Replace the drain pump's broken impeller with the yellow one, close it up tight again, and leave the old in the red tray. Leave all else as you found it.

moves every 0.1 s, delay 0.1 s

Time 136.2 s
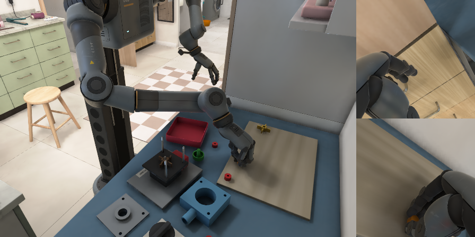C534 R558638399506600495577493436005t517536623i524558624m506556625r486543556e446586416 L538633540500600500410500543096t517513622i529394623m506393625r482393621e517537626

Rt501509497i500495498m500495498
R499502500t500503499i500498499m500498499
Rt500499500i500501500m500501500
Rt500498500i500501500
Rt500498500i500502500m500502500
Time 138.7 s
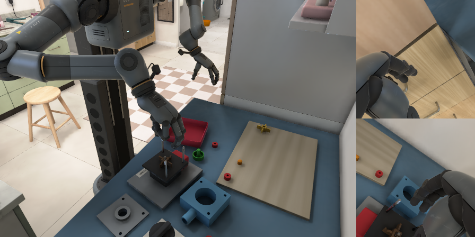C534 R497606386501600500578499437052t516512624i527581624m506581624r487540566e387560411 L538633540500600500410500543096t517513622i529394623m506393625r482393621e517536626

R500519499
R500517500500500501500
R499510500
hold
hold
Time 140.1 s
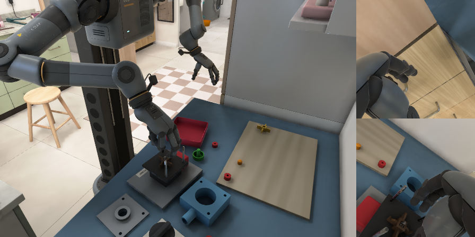C534 R497614385500600500578500437052t516512624i527581624m506581624r487540566e387562412 L538633540500600500410500543096t517513622i529394623m506393625r482393621e517537626

R501521501
R501525501
R500521500
R500514500
R499507500
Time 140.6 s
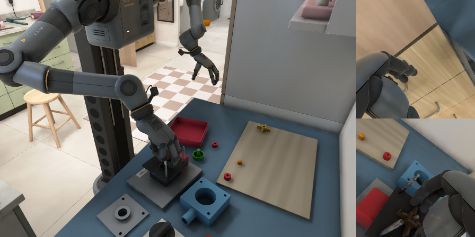C534 R497624385500600500578500437052t516512624i527581624m506581624r487540566e388568414 L538633540500600500410500543096t517513622i529394623m506393625r482393621e517536626

hold
hold
hold
Rt500504500i500497500m500497500
Rt500507500i500495500m500495500
hold
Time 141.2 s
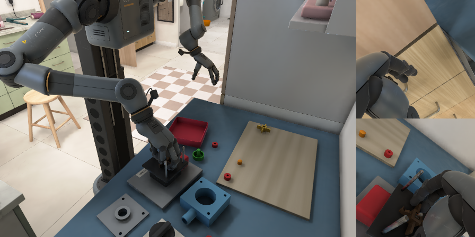C534 R497625385500600500578500437047t516515624i526579625m506578624r487540566e388568414 L538633540500600500410500543096t517513622i529394623m506393625r482393621e517536626

Rt500505500i500495500m500495500
Rt500504500i500495500m500495500
Rt500504500
Rt500504500i500496500m500495500
Rt500504500i500496500m500496500
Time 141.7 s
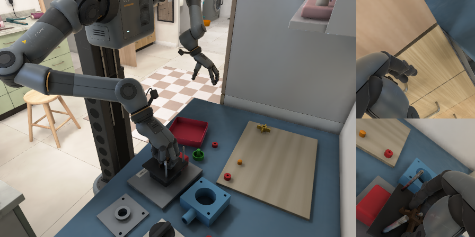C534 R497625386500600500578500437036t516520624i526572624m506572624r487540566e388568414 L538633540500600500410500543096t517513622i529394623m506393625r482393621e517537626

Rt500505500i500496500m500496500
Rt500501500i500501500m500499500
Rt502518495i499492498m500492497r500500499
Rt504535487i499483495m500484493r500500497
Rt506546478i498477492m500478490
Rt506544479m500478490r500500497
Rt506545479i498476492m500477490r500500497
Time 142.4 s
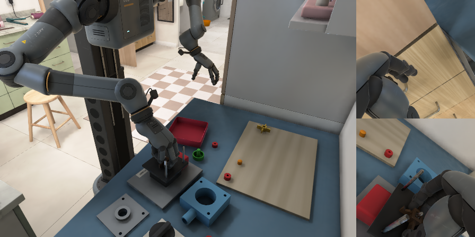C534 R497625386500600500578500437028t516525623i526569624m506569624r487541563e388568414 L538633540500600500410500543096t517513622i529394623m506393625r482393621e517537626

hold
Rr500500497
hold
R501498500r500501497
R501495500
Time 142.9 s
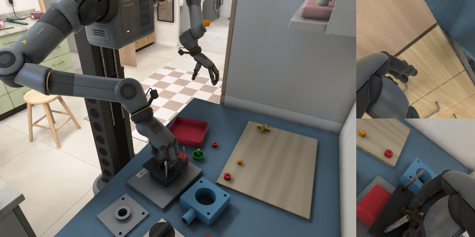C534 R497625386500600500578500437028t515524623i526569624m506569624r487541559e388568414 L538633540500600500410500543096t517513622i529394623m506393625r482393621e517536626

R501493500
R500491500t508545479r500501499
R500490500
R500490500
R500490500
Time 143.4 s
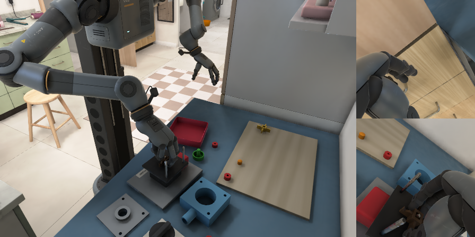C534 R497623385500600500578500437028t515525623i526569624m506569624r487542557e388567414 L538633540499600500410499543096t517513622i529394623m506393625r482393621e517536626

R500487500e500493496
R500488500e500493496
R500492501e500496498
R500490500e499497499
R500488500e499495498
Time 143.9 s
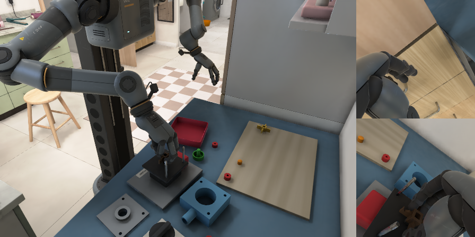C534 R497620385500600501578501437028t516525623i526569625m506569625r487542557e388565413 L538633540499600500410499543096t517513622i529394623m506393625r482393621e517536626

R500487500
R500486500499501499500
R500485500
R500486500
L499500501
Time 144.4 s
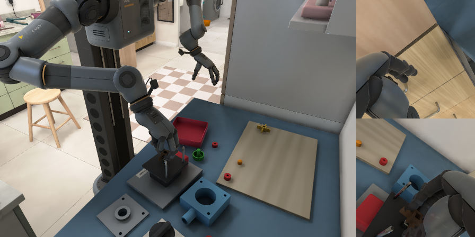C534 R497615385501600500577499437028t516525623i526569625m506569625r487542557e387564412 L538633540500600500410499543096t517513622i529394623m506393625r482393621e517536626

hold
R500503499
hold
R500497500t506542480i498478492m500478490r500501499
R500488501t506541482i498479493m500479491
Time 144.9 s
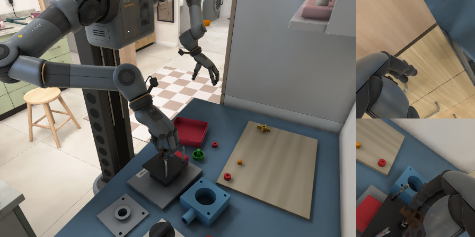C534 R497615385500600500577500436028t516525623i526569625m506569625r486542557e387563412 L538633540499600500410499543096t517513622i529394623m506393625r482393621e517537626

R501479504t506539482i498480493m500480491
R503474511t506539483 L500500501
R508479522500502500500t506538484i498481494m500480492
R513492535500503500500e513503493
R516505545500504500500e519510493
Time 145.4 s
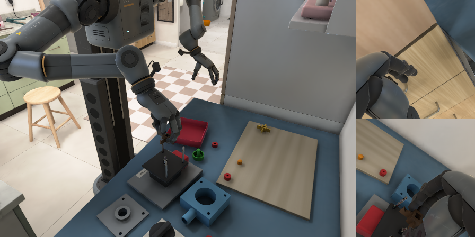C534 R500605395500600500576499435028t516525623i526569624m506569625r486543556e390561410 L538633540500600500410500543096t517513622i529394623m506393625r482393621e517536626

R516515548500504501500t505537484m500481492
R516521549501504500500
R516524547501504500500t505537485
R515524546500505500500 L500500499
R515524547500504500500
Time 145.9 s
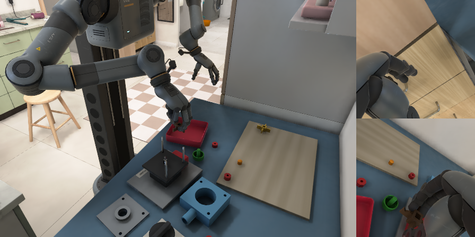C534 R508616420500600500570500428028t516525623i526569624m506569625r486543556e404576410 L538633540500600500410500543096t517513622i529394623m506393625r482393621e517537626

R515524547500504500500
R515524543500503500500
R512521535500502500500e525521514
R507516523501502500500
R503511511
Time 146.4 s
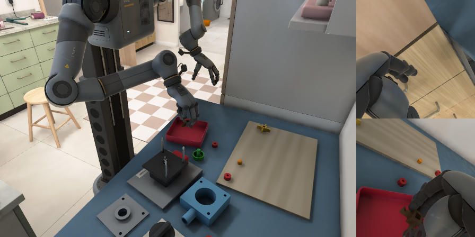C534 R515626439500600499566499425028t516525623i526569624m506569625r486543556e416588417 L538633540499600500410499543096t517513622i529394623m506393625r482393621e517537626

R501505503
R500501501
hold
hold
R500506499
R500514498
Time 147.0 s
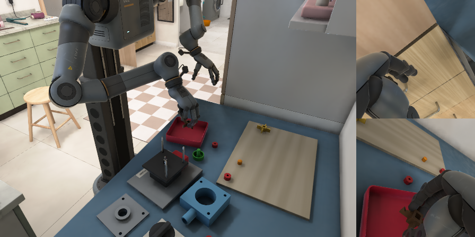C534 R516628441500600500565500424028t516525623i526569624m506569625r486543556e418590419 L538633540500600500410500543096t517513622i529394623m506393625r482393621e517537626

R500522498
R500526498
R500521499
R500513500
R499507500
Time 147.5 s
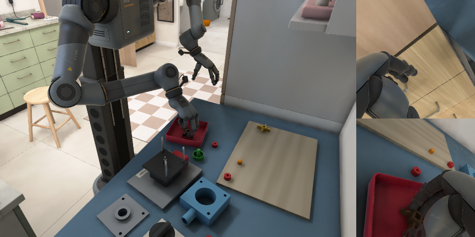C534 R516638440501600500565500424028t516525623i525569624m506569624r486543556e417591421 L538633540500600500410500543096t517513622i529394623m506393625r482393621e517537626

R499506500500500501500t506537485i499483495m500483494 L500500500
hold
hold
R499502500t504529490i499487497m500487496
R499499500t501510498i500496499m500495499e501497497
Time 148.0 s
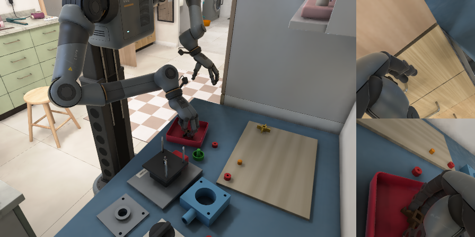C534 R516639440501600499565498424028t516524623i525568624m506569624r486543556e417592421 L538633541500600500410500543096t517513622i529394623m506393625r482393621e517537626

Rt500499500i500501500m500500499
R500500499t500499500i500501500m500501500
Rt500499500i500502500m500502500
R500498500t500499500i500502500m500502500
R499495500t500494500i501505500m500506500r500499502
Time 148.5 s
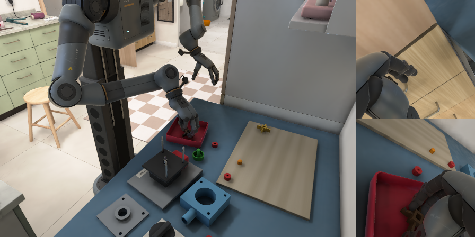C534 R516639440500600500565500424033t516521624i526570624m506571624r486543556e417591420 L538633540500600500410500543096t517513622i529394623m506393625r482393621e517537626

R500490499t501489499i501511500m500512500r500498505
R500482499t501491499m500510500r500497506
R502474500t501496500i500505500m500504500r500498507
R510473501500499500500r500499505
R521477502500498500500r500500504
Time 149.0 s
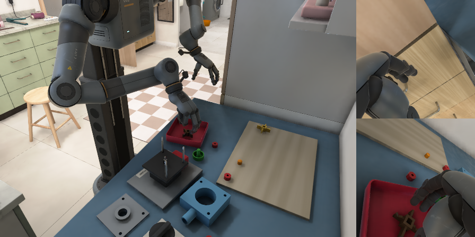C534 R516632440500600500565500424054t517512623i527581624m506582624r487540563e418590419 L538633540500600500410500543096t517513622i529394623m506393625r482393621e517537626

R535484503500496501500e536502498
R547490503500495500500e545501500
R551495502500495500500e545500503
R551499502501495500500e543498505
R551500503501494499500
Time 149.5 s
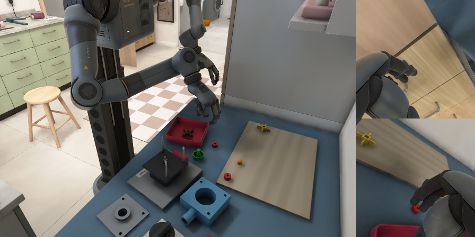C534 R535624441500600500570500429052t517512624i527581624m506581624r487540567e437591420 L538633540499600500410499543096t517513622i529394623m506393625r482393621e517537626

R551502503500494499500
R551503502500495499500
R551503502500495499500
R552503503500494499500
R551503503500494499500e539484513
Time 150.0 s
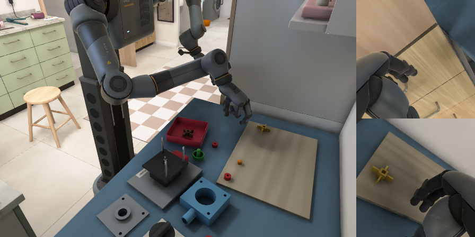C534 R566625443499600500578500437052t517512624i527581625m506581624r487540567e464586426 L538633540500600500410500543096t517513622i529394623m506393625r482393621e517537626

R547503503500495499500e537482514
R541502502500496499500
R530502500500497499500
R519501499500498499500
R508501500
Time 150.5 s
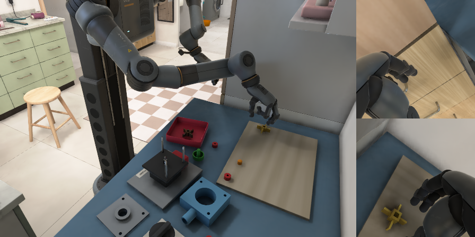C534 R586626444499600500582501443052t517512624i527581625m506581624r487540567e478579433 L538633540500600500410500543096t517513622i529394623m506393625r482393621e517537626

hold
hold
hold
R501506502
R502512505500499500500
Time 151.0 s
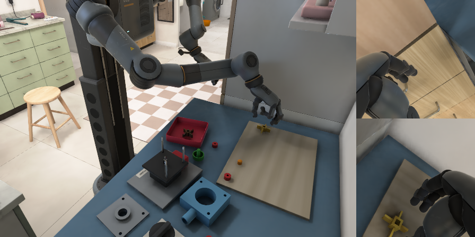C534 R588626444500600500583500444052t517512624i527581625m506581624r487540567e480578434 L538633540500600500410500543096t517513622i529394623m506393625r482393621e517537626

R502520506
R501525505500499499500
R500521502
R500513501
R500506500
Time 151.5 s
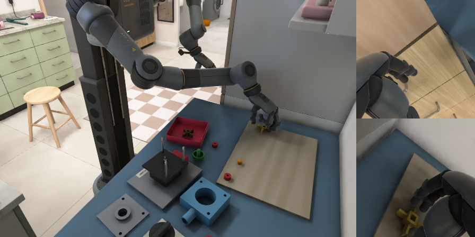C534 R589636446500600500584500445052t517512624i527581625m506581624r487540567e480580438 L538633540499600500410500543096t517513622i529394623m506393625r482393621e517537626

hold
hold
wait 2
R499500499
hold
hold
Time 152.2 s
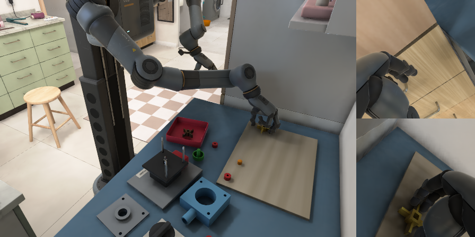C534 R589637446501600500584499445052t517512624i527581625m506581624r487540567e480581438 L538633540500600500410500543096t517513622i529394623m506393625r482393621e517537626

hold
Rt500505500i500495500m500495500
hold
Rt500505500i500495500m500495500
Rt500504500i500495500m500495500
Rt500504500i500495500m500495500
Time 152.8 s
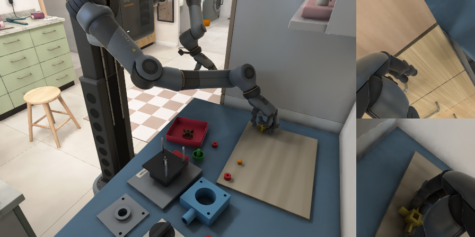C534 R589637446501600500584499445042t517517624i526576625m506576624r487540567e480581438 L538633540500600500410500543096t517513622i529394623m506393625r482393621e517537626

Rt500504500i500495500m500495500
Rt500504500i500495500m500495500
Rt500504500i500496500m500495500
Rt500499500i500501500m500495500
Rt500508498i500497499m500497499
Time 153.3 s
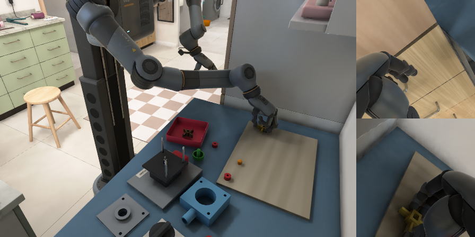C534 R589637446501600500584499445032t517520624i526570625m506569625r487540567e480581438 L538633540500600500410500543096t517513622i529394623m506393625r482393621e517537626

Rt502523494i499490497m500492496r500500497
Rt504536487i499483495m500486493
R500498500t504537486i498481494m500483492r500500497
R500494500t504537486i498480494m500482493r500500497
R497485498r500500497
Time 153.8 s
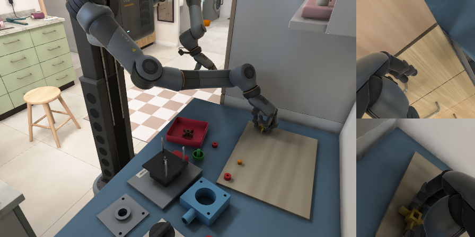C534 R589636446501600500584499445028t516524623i526569624m506568624r487540563e480581438 L538633540499600500410500543096t517513622i529394623m506393625r482393621e517537626

R493472495t505533488i499482495m500483494r500500497
R483465489t504527492i499486496m500487495r500500497e487498476
R472464481500501501500t505528491
R463468475t505532489i499484495m500485494r500501497
R457474472501501500500t505535487i499482495m500483493
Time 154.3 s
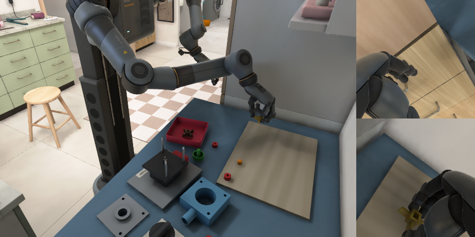C534 R580621440501600500583499444029t516523623i526569624m506568624r487540559e474580429 L538633540499600500410499543096t517513622i529394623m506393625r482393621e517537626

R456481470500502500500t505537486i498481494m500482492
R455485469r500501499e458500474
R455488470500501501500r500502499e457498475
R454490470500501501500e455497478
R453491469e452495482
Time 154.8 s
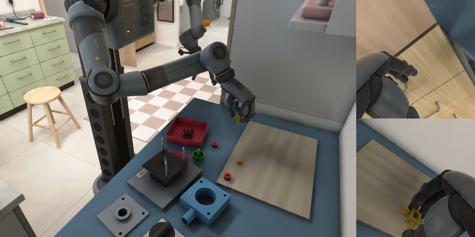C534 R556612424501600500582499442028t516524623i525569624m506568624r486543556e452582414 L538633540499600500410499543096t517513622i529394623m506393625r482393621e517536626

R452492468500502500500e450492484
R452493468
R453494469501501501500
R453493469500501501500
R454494469500502501500
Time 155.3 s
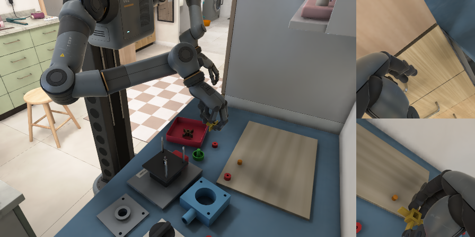C534 R528608406501600500580499440028t516524623i525569624m506568624r486543556e419575405 L538633540499600500410499543096t517513622i529394623m506393625r482393621e517537626

R454494469500502500500
R453495469
R453497469500501500500
R455501470500502501500
R463507475
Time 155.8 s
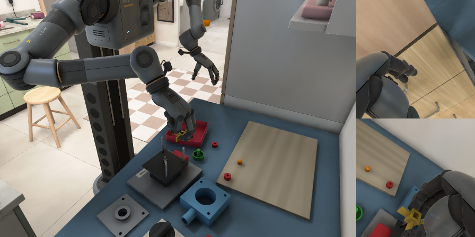C534 R506606391502600500579499439028t516524623i526569624m506568624r486543556e397566408 L538633540499600500410500543096t517513622i529394623m506393625r482393621e517537626

R476515484
R488519492e490501508
R496519497t506534488i499482495m500484494e497502504
R500514499t505527492i499486496m500487495
R500507500t505526492
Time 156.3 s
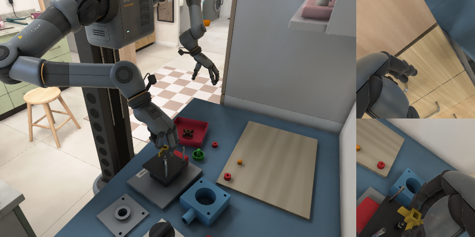C534 R497614385501600500578500438028t517524623i526569625m506568624r486543556e387564413 L538633540500600500410500543096t517513622i529394623m506393625r482393621e517536626

Rt503526492m500488495
hold
R499500500
hold
R500500500
hold
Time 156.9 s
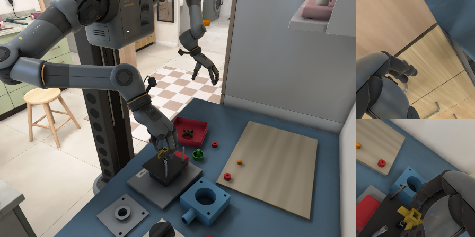C534 R496615384501600500578500438029t518523623i526569625m506568624r486543556e387565414 L538633540500600500410500543096t517513622i529394623m506393625r482393621e517537626

hold
R501500501
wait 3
R500501500500500499500
R500503500499499498500
R500505501
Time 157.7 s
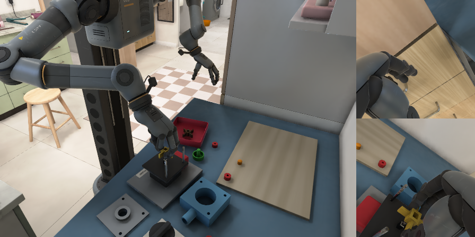C534 R497615385501600500578499438029t518523623i526569625m506568624r486543556e387565414 L538633540500600500410500543096t517513622i529394623m506393625r482393621e517537626

R499506501499498499500
R499506500499498498500
R500506500499499499500
R500505500
R500505500
